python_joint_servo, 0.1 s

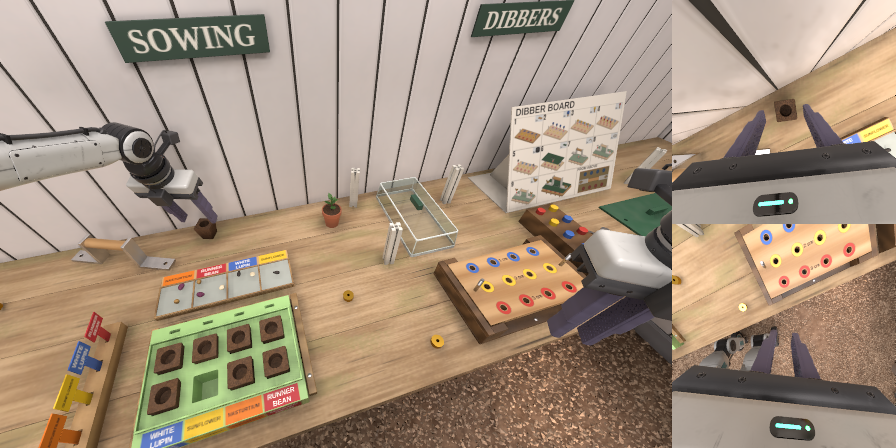R joints 99 85 -90 136 -83 96 67, 299 -330 195, 0 0 -100, -28 -96 0, 27. L joints 94 41 -117 62 100 -55 17, 643 361 78, 27 -2 -96, -5 -100 0, 70. Torso joints 390. Base. Head 0 46. Camera 150 0 560, 70 0 -72, 0 -100 0
right.servo_j([1.720, 1.486, -1.564, 2.367, -1.452, 1.672, 1.167])
right.gripper.move(0.027)
left.servo_j([1.640, 0.718, -2.038, 1.078, 1.747, -0.960, 0.292])
left.gripper.move(0.070)
torso.move(0.390)
base.move(0.000, 0.000, 0.000)
head.move(-0.001, 0.802)

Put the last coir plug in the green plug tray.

left.servo_j([1.608, 0.704, -2.033, 1.057, 1.741, -0.939, 0.293])
left.gripper.move(0.064)
